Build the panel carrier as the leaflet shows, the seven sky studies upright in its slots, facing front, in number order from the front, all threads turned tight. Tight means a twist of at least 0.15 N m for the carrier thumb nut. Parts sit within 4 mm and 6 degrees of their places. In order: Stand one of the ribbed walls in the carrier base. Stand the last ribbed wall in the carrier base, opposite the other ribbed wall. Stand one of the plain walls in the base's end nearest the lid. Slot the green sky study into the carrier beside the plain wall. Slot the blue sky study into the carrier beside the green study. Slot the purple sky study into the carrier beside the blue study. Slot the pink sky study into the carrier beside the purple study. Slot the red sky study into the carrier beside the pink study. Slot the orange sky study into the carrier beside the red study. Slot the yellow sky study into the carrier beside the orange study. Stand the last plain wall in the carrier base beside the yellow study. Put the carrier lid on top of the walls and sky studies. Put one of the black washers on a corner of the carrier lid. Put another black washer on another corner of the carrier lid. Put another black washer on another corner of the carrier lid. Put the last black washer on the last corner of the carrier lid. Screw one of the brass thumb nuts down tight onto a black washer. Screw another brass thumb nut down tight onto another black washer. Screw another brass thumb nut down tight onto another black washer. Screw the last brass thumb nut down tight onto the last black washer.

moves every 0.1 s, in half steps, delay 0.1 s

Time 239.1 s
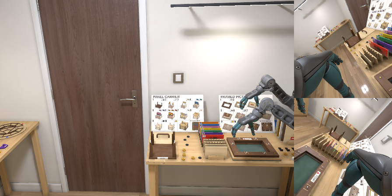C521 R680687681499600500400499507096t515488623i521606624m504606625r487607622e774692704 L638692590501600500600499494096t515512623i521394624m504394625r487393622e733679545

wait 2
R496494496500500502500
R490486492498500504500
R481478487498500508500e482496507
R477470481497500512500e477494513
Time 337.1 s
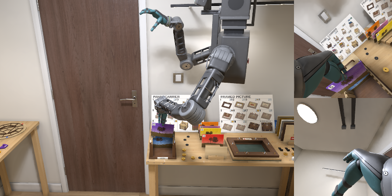C521 R501531660423533446454412511096t515488623i521606624m504606625r487607622e571612730 L523699645493600504485502401001t515461625i521445626m504446625r487447621e552633539

L500506500499502494500
L500512502501502492500
L500514502501500494500
L502514500
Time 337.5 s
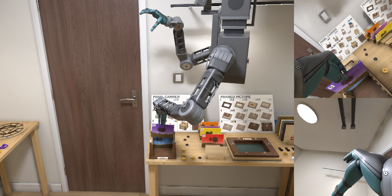C521 R501531660423533446454412511096t515488623i521606624m504606625r487607622e571612730 L523700645497600504484504401001t515461625i521445626m504446625r487447621e552633540

L502510500
L502506500498500498500
L498506500497500494500
L492508501499500492500
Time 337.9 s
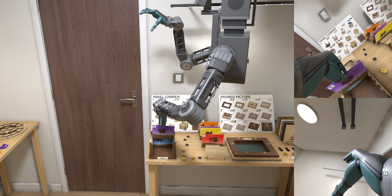C521 R501531660423533446454412511096t515488623i521606624m504606625r487607622e571612730 L524703645499600503484503401001t515461625i521445626m504446625r487447621e552634542

L490512499501500492500
L492514499501500494500
hold
hold
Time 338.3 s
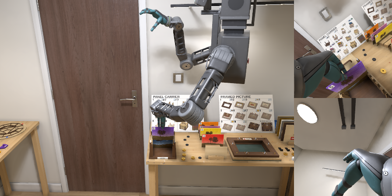C521 R501531660423533446454412511096t515488623i521606624m504606625r487607622e571612730 L522705645504600504484504401001t515461625i521445626m504446625r487447621e552635543

hold
L498516498
L496530498502500500500
L500538498516500497500
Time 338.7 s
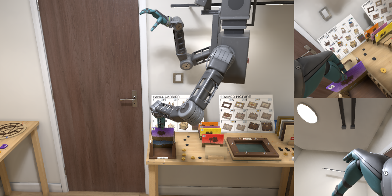C521 R501531660423533446454412511096t515488623i521606624m504606625r487607622e571612730 L522707645504600504484504401001t515461625i521445626m504446625r487447621e552635544

L500536496532500497500
L501536492538500498500
L499536492540500498500
L499534492540500498500
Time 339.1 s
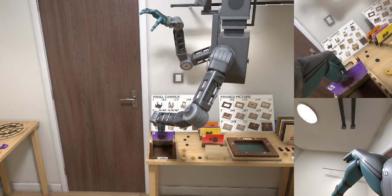C521 R501531660423533446454412511096t515488623i521606624m504606625r487607622e571612730 L522715645506597526484526405001t515461625i521444626m504446625r487447621e557639543

L501532492540500498500t500496499i500504499
L501530494540500498500
L500528496540498498500
L500526496540498498500
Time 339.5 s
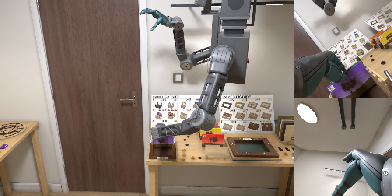C521 R501531660423533446454412511096t515488623i521606624m504606625r487607622e571612730 L522721644507585553486553416002t515462625i521444626m504445626r487447621e567647548

L502524496536500499500
L500514498522500500500
L502508500508500499500
L502506502
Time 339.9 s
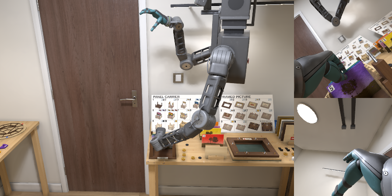C521 R501531660423533446454412511096t515488623i521606624m504606625r487607622e571612730 L522723644507571570487570430002t515461625i521443626m503444626r487447621e571652558

hold
L500500500500500500500
hold
hold
hold
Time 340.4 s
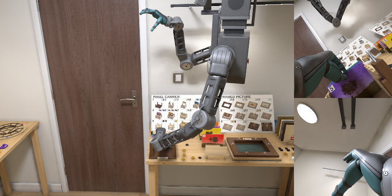C521 R501531660423533446454412511096t515488623i521606624m504606625r487607622e571612730 L522723644507570571487571431002t515461625i521443626m503445626r487447621e571652559

L500500500500500500500
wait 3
Li500504498
L500502502t500498499i500502499m500501499
L500506502496502500500t500501500i500499500m500499500
L502506502t500503500i500498500m500498500r500497500
L502504502t500505500i500496500m500496500r500495500
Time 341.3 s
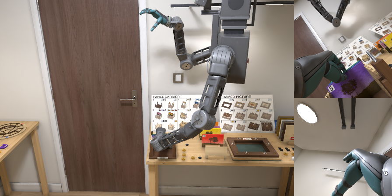C521 R501531660423533446454412511096t515488623i521606624m504606625r487607622e571612730 L522723644507571570487570430004t515461625i521442626m503444626r487447621e571652559

Lt500506500i500495500m500495500r500494500
Li499497499m500496499r500493500
Lt500502500i500500499m500499500r500496500
hold
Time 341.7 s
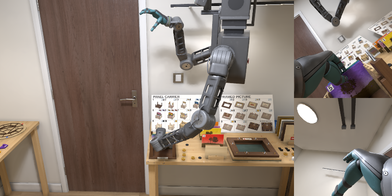C521 R501531660423533446454412511096t515488623i521606624m504606625r487607622e571612730 L522724644508572569487570430015t515468625i521438626m503438625r487440621e571652559

Lt500499500
Li500501500
L500492502492500501500m501501499
L498478502480500502500r500500501
L500466502470500501500
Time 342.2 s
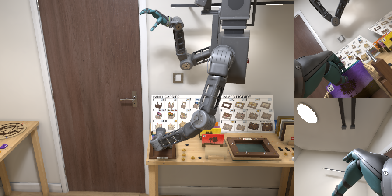C521 R501531660423533446454412511096t515488623i521606624m504606625r487607622e571612730 L522723644508573568487568428013t515467625i521439625m504439626r487439621e571652558

L500460504466500501500
L509462511464500503500
L520468516464500505500
L534474521464500503500e456458464
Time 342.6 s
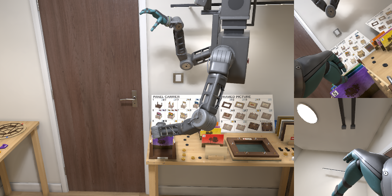C521 R501531660423533446454412511096t515488623i521606624m504606625r487607622e571612730 L523717645507587548485549414012t515467625i521439625m504440625r487439622e568646546

L544480524464498503500
L549482526464498505500
L553484527464498503500
L559486531464498503500
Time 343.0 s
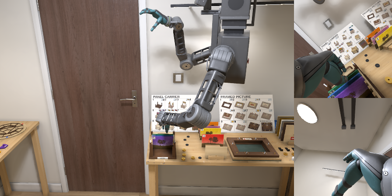C521 R501531660423533446454412511096t515488623i521606624m504606625r487607622e571612730 L531712649503597523485524404012t515467625i521439625m504440625r487439622e559638541

L570490536468496505500
L582494541478496504500
L590498542490496501500
L594502541496496500500
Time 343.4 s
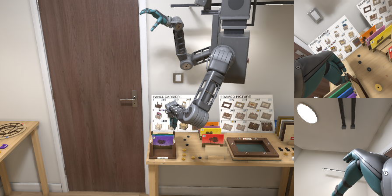C521 R501531660423533446454412511096t515488623i521606624m504606625r487607622e571612730 L546710655500600502486502401012t515467625i521439625m504440625r487439622e559642546

L598504541498496500500
L598504543500496500500
L596502543
L596502543500496500500
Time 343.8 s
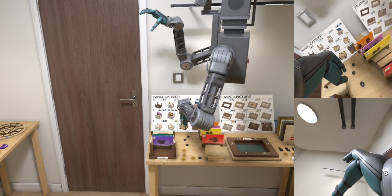C521 R501531660423533446454412511096t515488623i521606624m504606625r487607622e571612730 L569711665500600500489500401012t515467625i521439625m504440625r487439622e572651554

L596504543500496500500
L598504541500496500500
L598504541
L598504541500496500500
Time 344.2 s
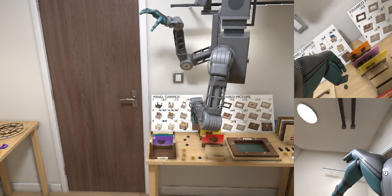C521 R501531660423533446454412511096t515488623i521606624m504606625r487607622e571612730 L587711673500600500492500400012t515467625i521439625m504440625r487439622e582656560

L596508543
L586516538
L567526530
L542524518
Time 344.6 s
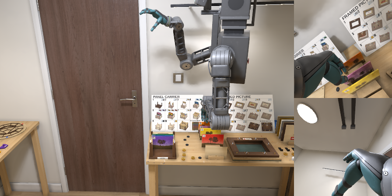C521 R501531660423533446454412511096t515488623i521606624m504606625r487607622e571612730 L609714683500600500493500400012t515467625i521439625m504440625r487439622e598659571

L517514506
L502506500
hold
hold
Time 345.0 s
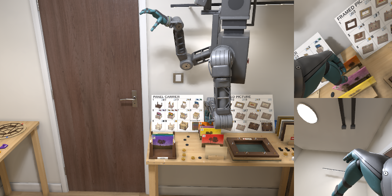C521 R501531660423533446454412511096t515488623i521606624m504606625r487607622e571612730 L612717684500600500493500400012t515467625i521439625m504440625r487439622e600659572

L500502500
L500510500502498500500
L500520498
L502526496
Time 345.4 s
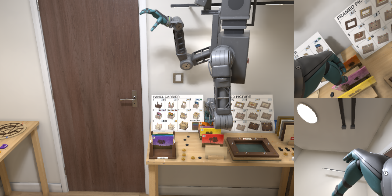C521 R501531660423533446454412511096t515488623i521606624m504606625r487607622e571612730 L612718684500600500494500400012t515467625i521439625m504440625r487439622e600659572

L500526498
L500524500
L500520500
L500512500
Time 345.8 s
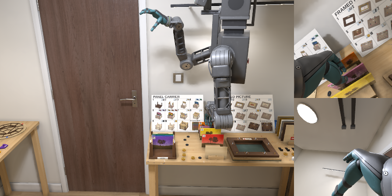C521 R501531660423533446454412511096t515488623i521606624m504606625r487607622e571612730 L612724684500600500494500400012t515467625i521439625m504440625r487439622e600659572

hold
hold
Lt500494500i500505500m500504500r500506500
hold
Lt500494500i500505500m500504501r500506499
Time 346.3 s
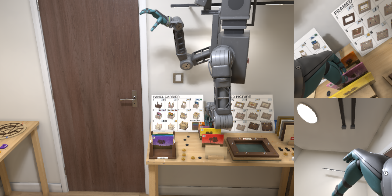C521 R501531660423533446454412511096t515488623i521606624m504606625r487607622e571612730 L612725684500600501494501400008t515464625i521442626m504442625r487442622e600659572

Lt500494499i500505500m500504500r500506499
Lt500498500i500505500m500505500
Lt500496499i500501499m500501499r501501500
Lt501493498i499501499r501501500
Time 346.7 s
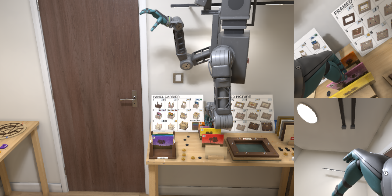C521 R501531660423533446454412511096t515488623i521606624m504606625r487607622e571612730 L612725684500600501494501400002t515463625i521446626m504446626r487447622e600659572

hold
hold
L500488502
L498476502498500500500
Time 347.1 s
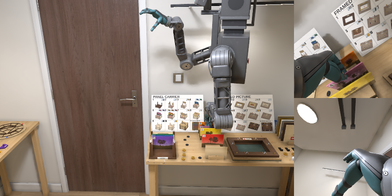C521 R501531660423533446454412511096t515488623i521606624m504606625r487607622e571612730 L612724684500600500494500400001t515461625i521445626m504444625r487445623e600659572

L494464503
L482456502t500495498r500503499
L460446502
L438436504
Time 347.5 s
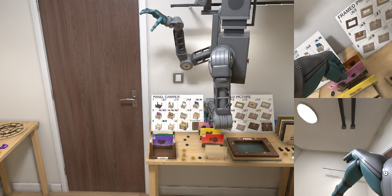C521 R501531660423533446454412511096t515488623i521606624m504606625r487607622e571612730 L608715684500600500494500400001t515460625i521444626m504445625r487447622e598659571

L426430505i500504499
L420430503
L420430500
L419432492500502500500
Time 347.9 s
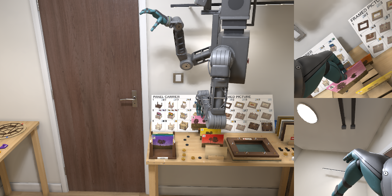C521 R501531660423533446454412511096t515488623i521606624m504606625r487607622e571612730 L592700685500600500494500400001t515461624i521445626m504445625r487447622e588659572

L421438473
L422446457500502502500
L419462445500504502500
L416480442500504502500
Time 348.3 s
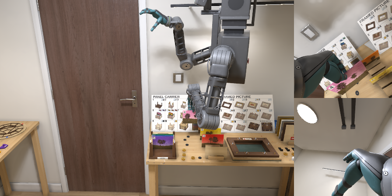C521 R501531660423533446454412511096t515488623i521606624m504606625r487607622e571612730 L577689678499600501492501400001t515461624i521445626m504445625r487447622e579657568

L412492438500504502500
L412496438502504502500
L410498440502504502500
L412500440
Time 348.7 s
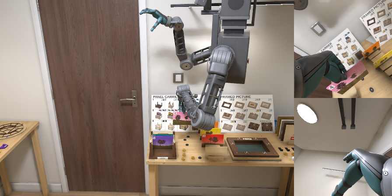C521 R501531660423533446454412511096t515488623i521606624m504606625r487607622e571612730 L556687664498600502489502401001t515461624i521445626m504445625r487447622e567648552

L412500438500504502500
L412500438
L410498440502504502500
L412502440502504502500
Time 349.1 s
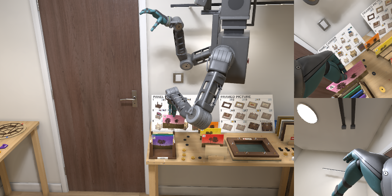C521 R501531660423533446454412511096t515488623i521606624m504606625r487607622e571612730 L537687651497600503486502401001t515461624i521445626m504445625r487447622e560639541

L418514441500504502500
L429530450500504502500
L457548472
L485558489
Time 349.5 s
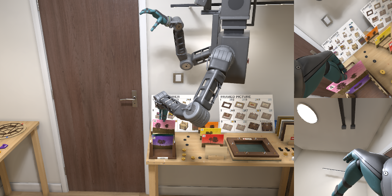C521 R501531660423533446454412511096t515488623i521606624m504606625r487607622e571612730 L523693641496600504484503401001t515461624i521445626m504445625r487447622e557634537

L502544500
L500520500
L498506500
hold
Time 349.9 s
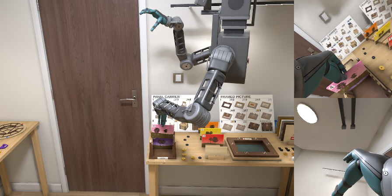C521 R501531660423533446454412511096t515488623i521606624m504606625r487607622e571612730 L522699641496600504484503401001t515461624i521445626m504445625r487447622e558636538

L502502500
hold
hold
hold
